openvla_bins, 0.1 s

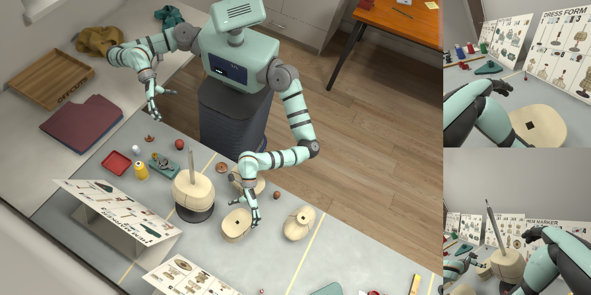R -184 -145 1118, 76 56 33, -36 78 -51, 81, tips 13 -22 96, 18 101 96, 4 102 98. L 73 257 1201, -49 77 40, -69 -63 37, 81, tips 13 21 98, 18 -100 97, 3 -101 98. Base. Camera 1263, 3 -53 -85

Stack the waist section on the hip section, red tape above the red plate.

128 128 128 128 128 128 255 128 128 128 128 128 128 128 128 128 126 135 135 128 128 128 255 128 128 128 128 128 128 128 128 128 128 128 128
